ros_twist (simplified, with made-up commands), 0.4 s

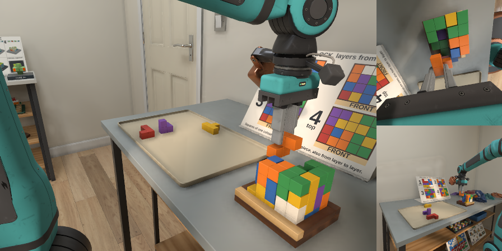R 438 -288 128, 0 0 -100, -97 26 0, 21. Camera -19 -463 321, 68 64 -35, 68 -73 0

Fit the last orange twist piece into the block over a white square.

twist: {linear: {x: -0.002, y: 0.000, z: -0.025}, angular: {x: 0.00, y: 0.00, z: 0.00}}
gripper: {position: 0.000}
